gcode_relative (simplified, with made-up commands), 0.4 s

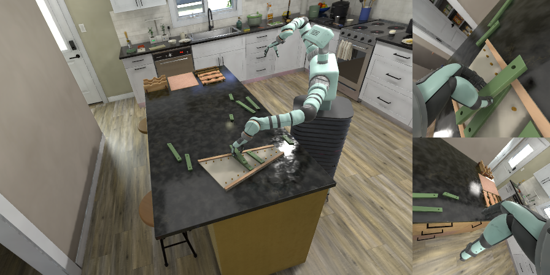R 378 -155 342, 0 0 -100, 98 -20 0, 81, tips 13 -10 103, 18 89 104, 3 90 105. L 457 696 65, 1 -1 -100, -77 -64 0, 22, tips 13 -20 104, 17 -54 105, 4 -55 105. Base. Camera 199 1666 976, 33 -72 -61, -94 -33 -12

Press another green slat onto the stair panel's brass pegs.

T2 G91 G1 X1.6 Y44.5 Z-16.1 A0.0 B0.0 C10.9 S6.7
